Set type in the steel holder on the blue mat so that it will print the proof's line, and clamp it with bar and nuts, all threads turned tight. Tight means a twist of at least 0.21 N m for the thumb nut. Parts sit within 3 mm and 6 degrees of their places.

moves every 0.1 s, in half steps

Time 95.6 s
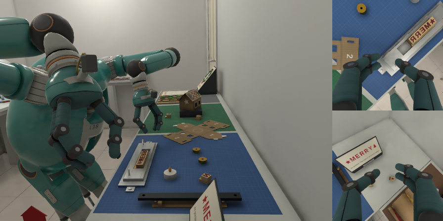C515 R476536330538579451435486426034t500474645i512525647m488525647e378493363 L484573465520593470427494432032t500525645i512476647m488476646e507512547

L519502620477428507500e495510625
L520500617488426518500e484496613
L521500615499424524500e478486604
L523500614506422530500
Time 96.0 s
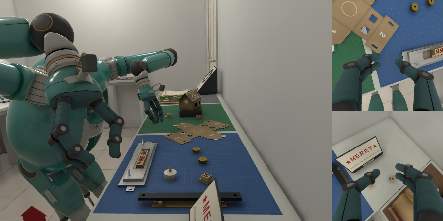C515 R476536330538579451435486426034t500474645i512525647m488525647e378493363 L487573487528592471466481408032t500525645i512476647m488476646e503512573

L522500612509422533500
L522500612508422531500
L525500613507422527500
Re500502500 L524500616508424525500e435476594
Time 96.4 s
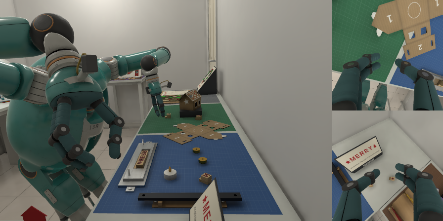C515 R476536330538579451435486426034t500474645i512525647m488525647e378493363 L492573515516598491534486407032t500525645i512476647m488476646e493509594

L524500616507426521500e425472591
L524498616503430518500
L523500618503436514500
L522504612502444510500
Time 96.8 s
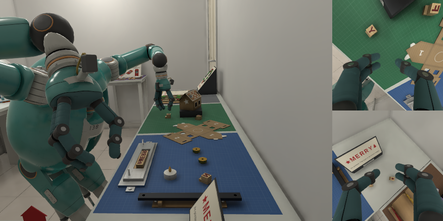C515 R476536330538579451435486426034t500474645i512525647m488525647e378493363 L496573541505600499577496437032t500525645i512476647m488476646e475504613

L521512597501456508500
L516518576502468506500
L510524546501480502500
L506522519501490502500
